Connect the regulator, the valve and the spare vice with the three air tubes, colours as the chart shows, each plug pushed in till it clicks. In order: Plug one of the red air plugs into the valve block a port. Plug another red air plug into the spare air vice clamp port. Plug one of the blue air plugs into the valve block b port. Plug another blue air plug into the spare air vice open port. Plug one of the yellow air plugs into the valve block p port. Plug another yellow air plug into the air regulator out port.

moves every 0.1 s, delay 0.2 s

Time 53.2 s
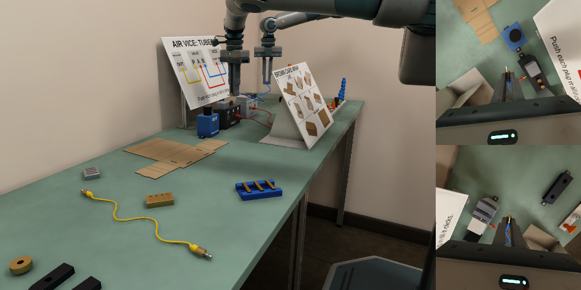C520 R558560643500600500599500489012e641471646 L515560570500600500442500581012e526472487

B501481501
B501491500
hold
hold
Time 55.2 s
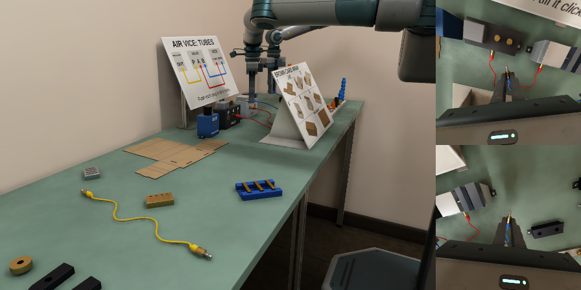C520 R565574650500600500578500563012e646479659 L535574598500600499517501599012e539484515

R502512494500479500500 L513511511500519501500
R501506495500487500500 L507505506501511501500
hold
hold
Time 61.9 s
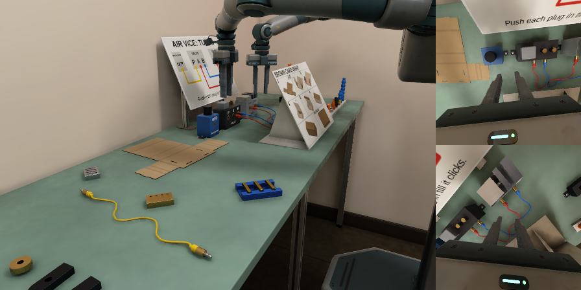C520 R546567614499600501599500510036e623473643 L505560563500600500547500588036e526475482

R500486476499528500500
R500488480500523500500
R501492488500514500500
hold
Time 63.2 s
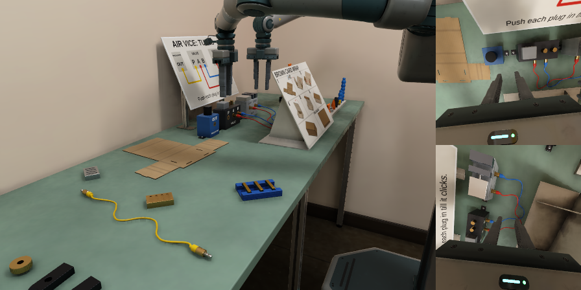C520 R546560602500600500592500461036e619467638 L505559563500600500547501588036e526475482

hold
hold
B500503500
B499511500
B499522500
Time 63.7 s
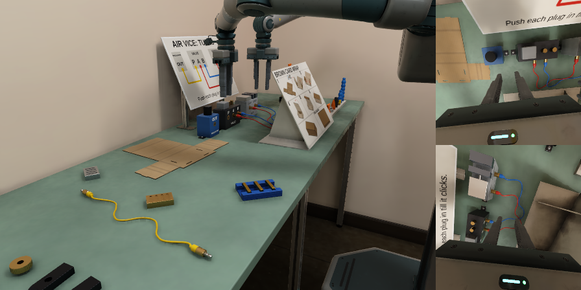C520 R546560602500600500592500461036e619467639 L505559563500600500547501588036e526475482

B498534500
B497544500
B496553500
R500499498 B497560500
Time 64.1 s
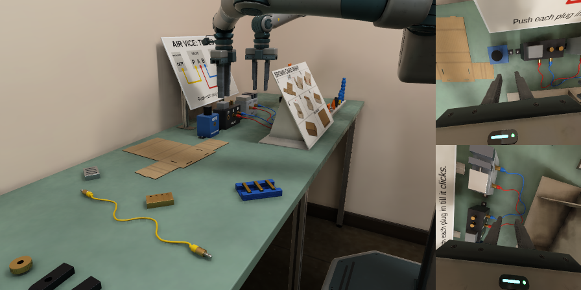C520 R542560595500600500592500461036e615467631 L502559557499600499547501588036e522475474

B496564500
B496566500
B496566500
B496564500
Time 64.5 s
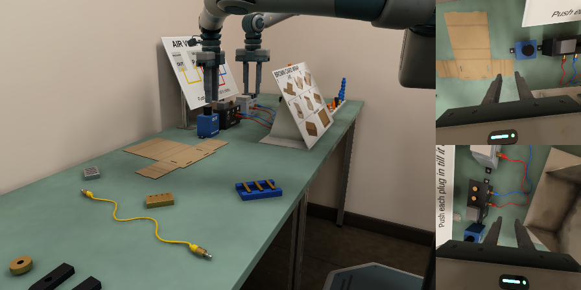C520 R530560572500600500592500461036e604467609 L490559533500600500547501588036e511475452

B496559500
B497553500
B497544501
B498534501
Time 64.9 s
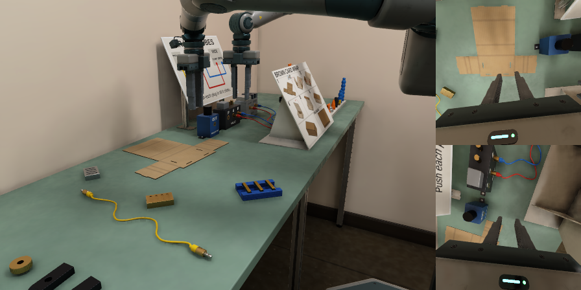C520 R518560547500600500592500461036e591467585 L477560509500600500547500588036e498475428

B499523500
B499512499
B499506499
B499509497
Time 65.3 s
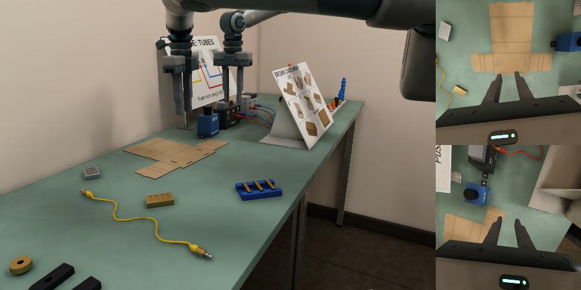C520 R510560533500600501592500461036e584467570 L470559494500600500547500588036e491475413

B498518493
B497528489
B497537487
B496544484
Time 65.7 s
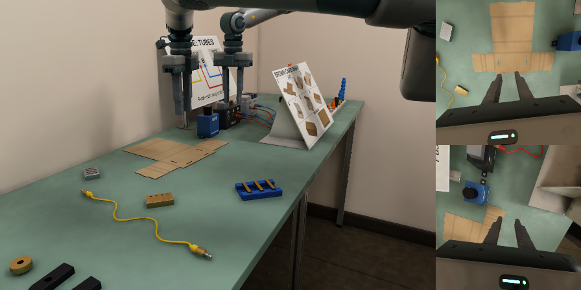C520 R511560532500600500592500460036e584467567 L470559494499600499548501588036e489475411

B495551481
B495557479
B495562477
B494565476
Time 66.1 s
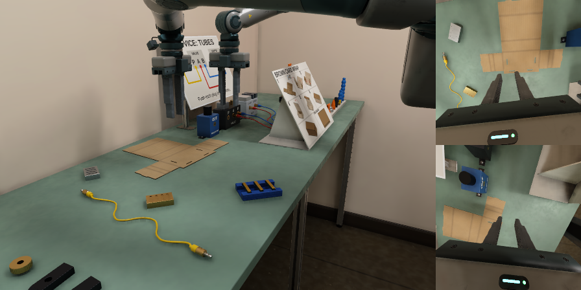C520 R507560520500600500590500456036e582467553 L464559484500600500552501586036e480475401

B494568475
B494570474
B494571474
B494570475
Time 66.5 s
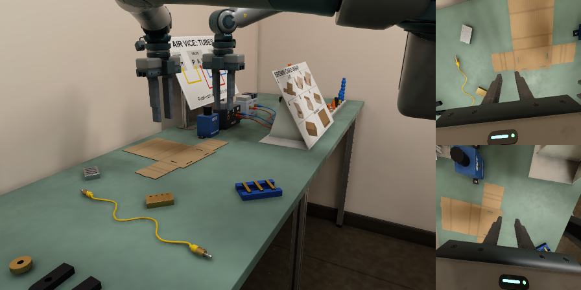C520 R501560505500600500586500449036e578467532 L456559472499600500558501582036e466475388

B495568475
B495565476
B495561478
B495555480
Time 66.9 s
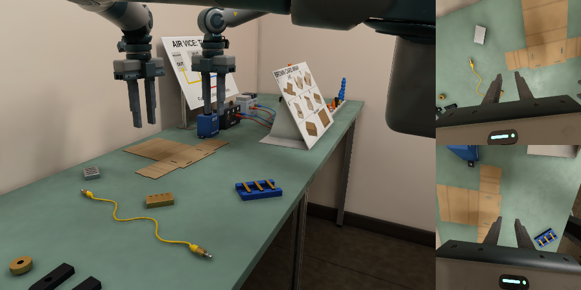C520 R492560487500600500582500442036e571467505 L444559457500600500564500576036e446475372

B495549482
B496542484
B497534487
B497525491
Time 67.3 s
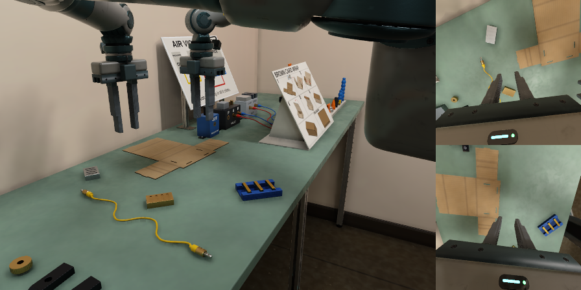C520 R486560475500600500578500438036e566467492 L437560449500600500568500573036e436475365

B498517494
hold
hold
hold
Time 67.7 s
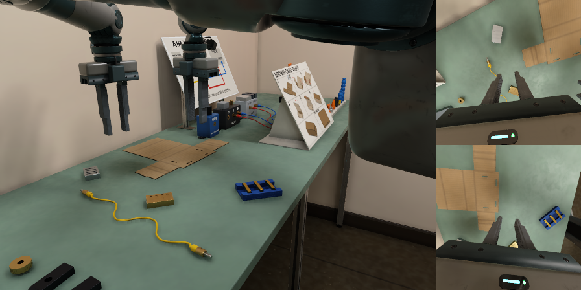C520 R482560470500600500577500436036e563467484 L432560444500600500570500571036e429475361

hold
hold
hold
R502500487500505500500 L496505495
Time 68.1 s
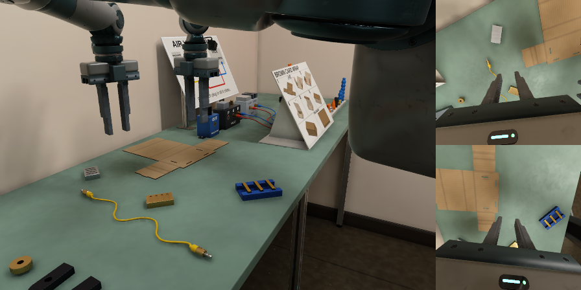C520 R483560470500600500576500436036e563467483 L433559445499600500571501571036e429475361

R505501476500511500500 L491513492500499500500
R507503459500518500500 L483524487500498500500
R508503446500523500500 L477532483500497500500
R509504438500526500500 L473537480501496500500
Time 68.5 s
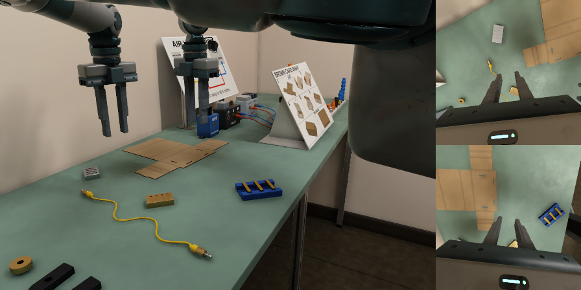C520 R483560466500600500573500432036e563466483 L431561443499600500570501571036e428476360

R510504435500527500500e479489485 L471539478501496500500
R511505435500528500500 L472536479501496500500
R511505434499529500500 L476532481500497500500e496520491
R511506435499529500500 L483524487500498500500e499513496
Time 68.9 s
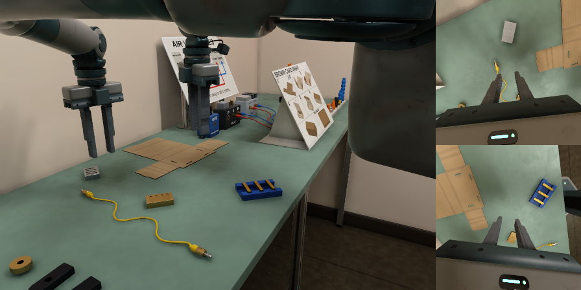C520 R486562446500600501549501413036e558463479 L422574437500600500567500574036e425484354

R510507436499529500500 L489515491500498500500e500508500
R508510436500529500500 L495507496e501506502
R506515437500529500500
R503519438499529500500
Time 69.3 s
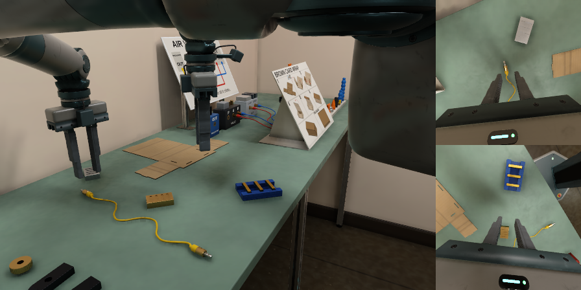C520 R489565420500600501512501401036e544458469 L414584432501600500565499576036e423490351

R501523439499529500500
R499527440499528501500 L502499500
R498528442500528501500
R498528445500527501500
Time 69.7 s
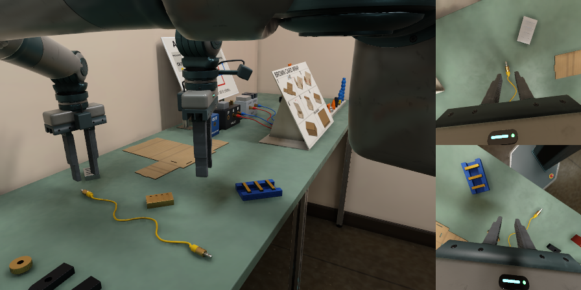C520 R490571401501600501481501402036e533460459 L414585432501600500564500577036e423490351

R499526449500525500500
R499520460499519500500e480526475
R500513473499513501500e489527488
R500506487500507501500e496520498
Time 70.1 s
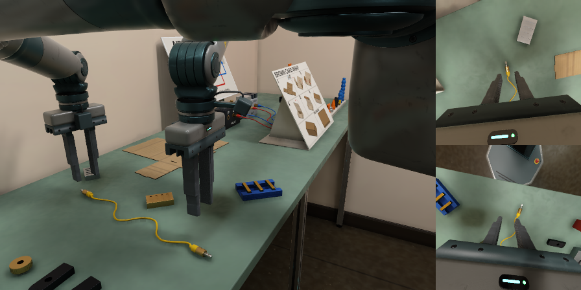C520 R488582379501600501447501415036e518470442 L414585432501600500564500576036e423490351

hold
hold
hold
hold
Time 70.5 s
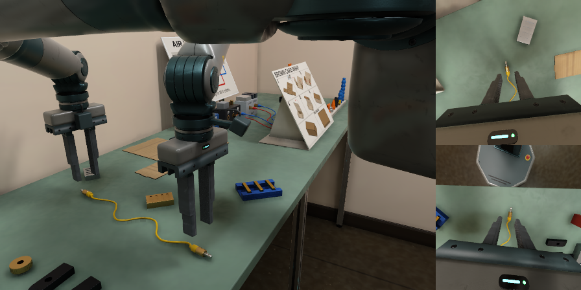C520 R488585374500600501440501420036e517475441 L414585432500600500564500576036e423490351

hold
hold
hold
hold
R502499500 L502498500
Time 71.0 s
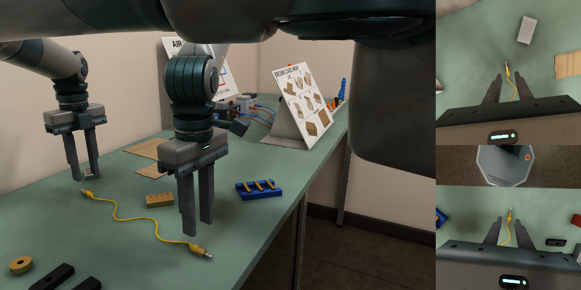C520 R488585374500600501440501420036e517475441 L414585432500600500564500577036e423490351

R502499501 L503498501
hold
hold
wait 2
R501509499 L500508499
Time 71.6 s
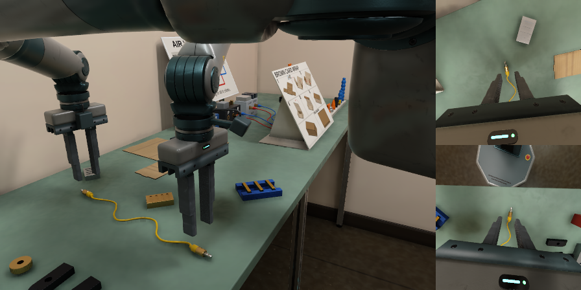C520 R488585375500600501440501420036e517475441 L414584432500600500564500576036e423490351

R500519498499500500500 L499518499500499501500
R499528498e500537505 L498528499500498501500
R499530498e501542507 L499531500
R500526499e503539506 L500527500e505516506
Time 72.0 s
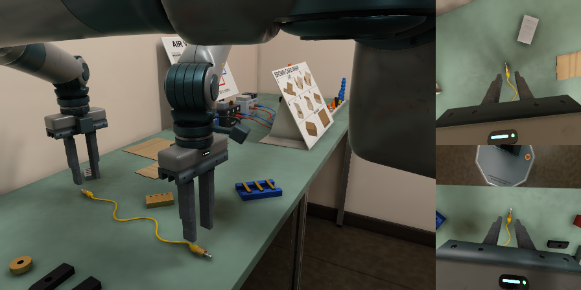C520 R488589374500600500440500420036e517477441 L414588432500600500564500577036e423492352

R501518499e503528504 L501518500e504513506
R501509500 L501508499e503507505
R502504500
hold
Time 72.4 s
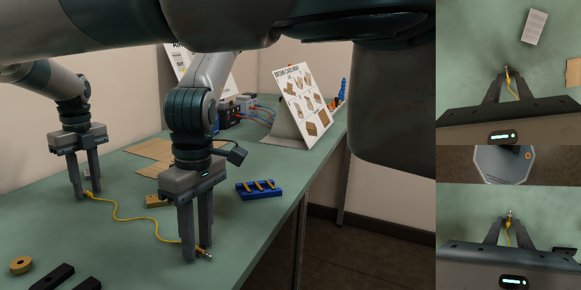C520 R487597374501600500440500420036e517490443 L413598432500600500563500578036e425497353

hold
R501499500
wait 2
R501499499500500500464 L502499500500500500464
hold
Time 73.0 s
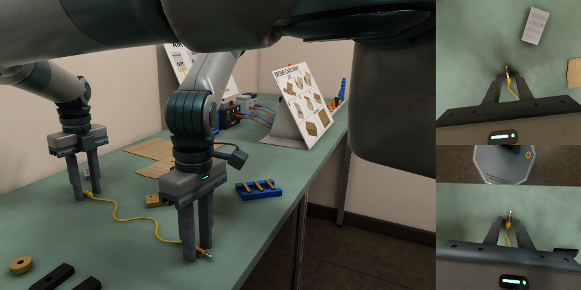C520 R487598374500600500440500420036e517492443 L413598432500600500563500578036e425498353

hold
hold
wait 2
R502493501 L502496500
R502482501500500501500 L502493500
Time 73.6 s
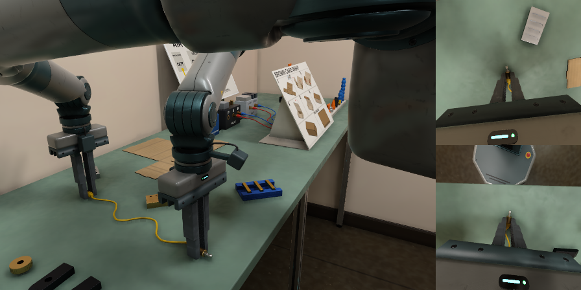C520 R487598374500600500440500420012e517492443 L413598432500600500563500578012e425498353

R502467507500496501500 L501487500
R503454516500489500500 L501482499
R505448528500482500500 L503477500500499500500
R507449538500478500500 L505473500500497500500
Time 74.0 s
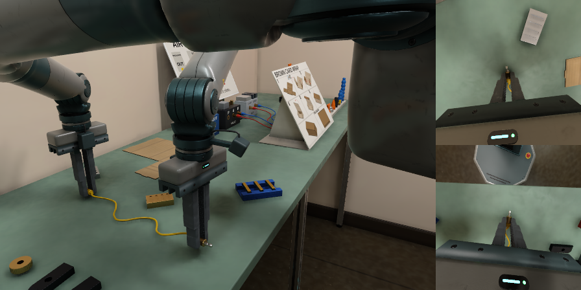C520 R487591375499600500442499419012e518488444 L413596432500600500563500578012e424497353

R508458548500475500500 L507470501499495500500
R509469556500472500500 L507468501499494500500
R510478561500471499500 L507468501500494500500
R511482563501471499500 L508468501500493500500
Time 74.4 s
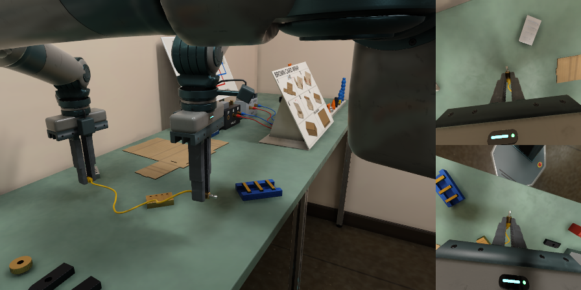C520 R489574389499600500466499406012e527474455 L414587432500600500560500580012e423492352

R511484564501471500500e544488537 L509469502500494500500e501481503
R510484564501470500500e545490535 L510472503499494499500
R510485564500470500500e545494532 L511477504500494500500
R508486565500470500500e544497529 L511482505500492500500
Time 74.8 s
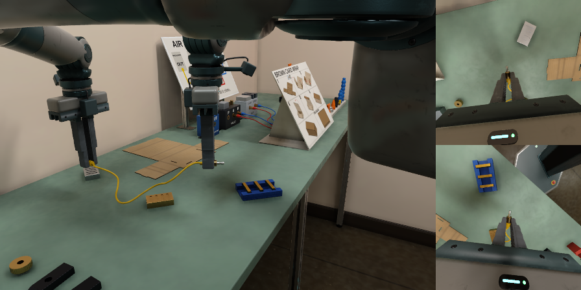C520 R492568412500600500502500400012e542469470 L417576433500600500553500585012e423486350

R506489565500470500500e540499524 L511486505500489500500
R502491565501469500500 L511487505500487500500
R500494563501469500500 L512488505500485500500
R497495563501468500500 L513489506500485500500
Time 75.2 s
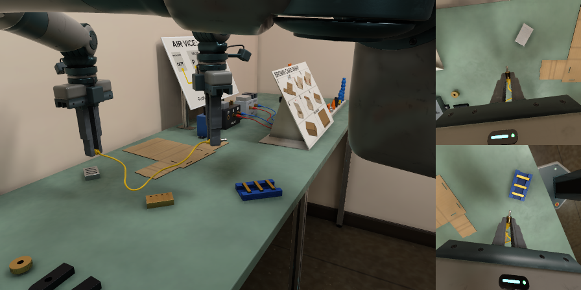C520 R495564435500600499538499408012e558467481 L420570435500600500544500590012e423481352

R495497563501468500500 L514490507500485500500
R494498563500468501500 L515490508500485500500
R493499564501468501500 L515491508500485500500
R493500564501467501500 L515491508500484500500
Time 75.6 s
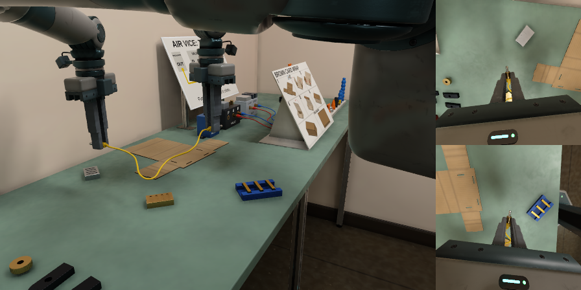C520 R493562458500600499570499429012e569469486 L424566437500600500526500596012e425479353

R493500562501468500500 L515492507500485500500
R493499560501469500500 L514492506500487500500e506495510
R494499550501474500500 L511494505500490499500e506494510
R496499537501481501500 L508495503500492499500e504498507
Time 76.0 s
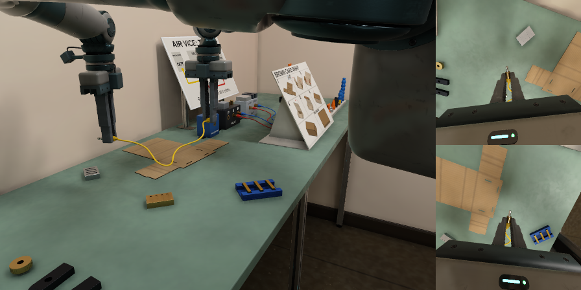C520 R491562480500600499592499462012e573474489 L429564440500600500508500600012e426477356

R498499522501488501500 L505496502500495500500
hold
hold
hold
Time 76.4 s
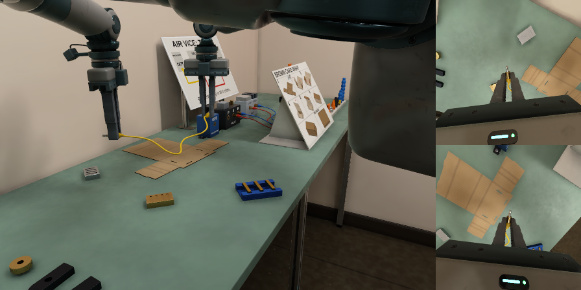C520 R489563493500600499599500483012e573477489 L432562442500600500499500600012e427475358

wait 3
R499498498 L500500498
R499498497
hold
L500499498
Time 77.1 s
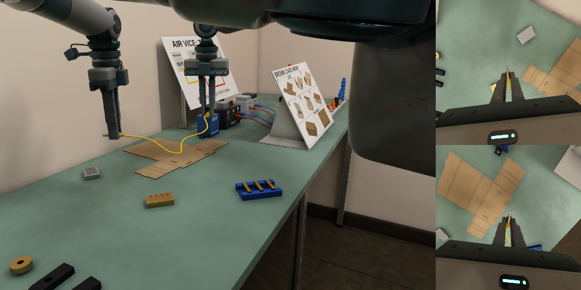C520 R489563493500600500599500484012e573477489 L432562442500600500498500600012e427475359

R501499499
hold
hold
B500495502
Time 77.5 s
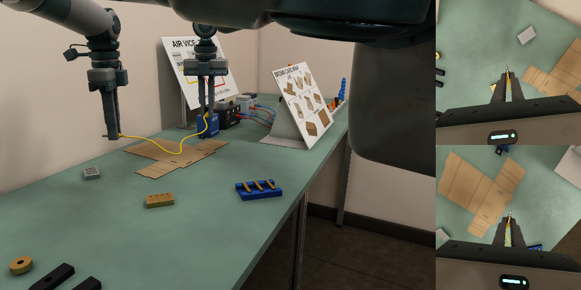C520 R489562493500600500599500484012e573477489 L432562441500600500499500600012e427475358

B501487505
B503478509
B504469512
B504460516
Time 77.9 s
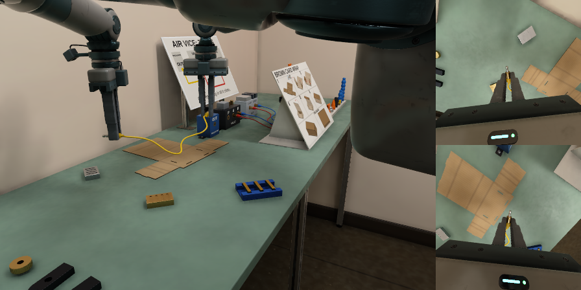C520 R489562494500600500599500485012e573477491 L432562442500600500497500600012e429475359

B505453519
B506447522
B507441524
B508436526
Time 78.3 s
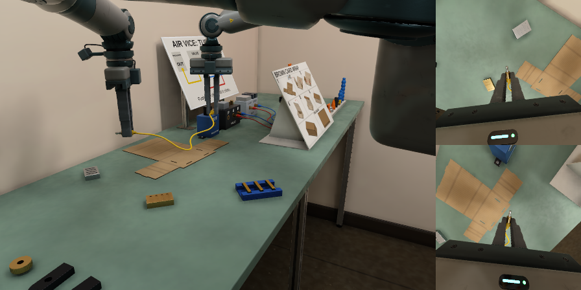C520 R493562504500600500599500490012e577477503 L439562449500600500493500600012e438475365

B509433528
B509431528
B509430528
B509430529
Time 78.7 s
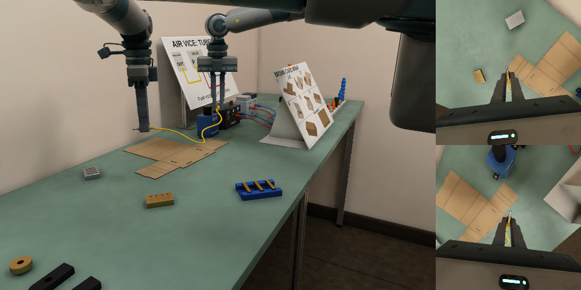C520 R498562518500600500600500498012e581477523 L448562458500600500484500599012e454475374

B508432528
B508435527
B507439525
B507443523
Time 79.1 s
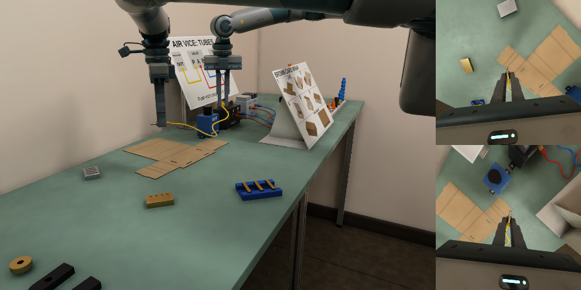C520 R502562534500600499600500506012e585477546 L458562471500600499476500597012e470475387

B506449521
B505457518
B504465514
B503473511
